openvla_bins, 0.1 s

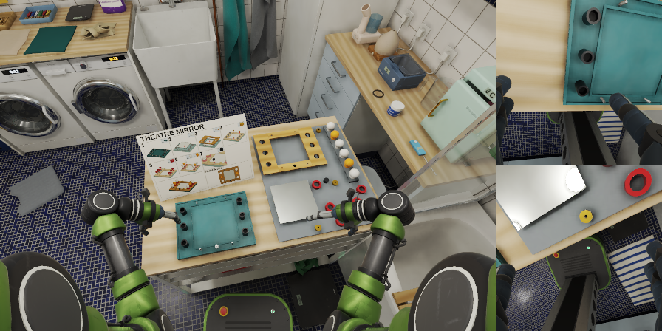R 281 198 830, -17 47 86, 96 27 4, 126, tips 0 -75 146, 12 74 147, -12 74 147. L -281 198 831, 18 48 86, 96 -28 -4, 97, tips 0 40 151, 12 -74 147, -12 -74 147. Base. Head 0 57. Camera 968, 0 -54 -84

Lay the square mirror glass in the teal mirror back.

128 128 128 128 128 128 255 128 128 128 128 128 128 128 128 128 128 128 128 128 128 128 125 128 116 123 128 128 128 128 128 128 128 128 128 128 128
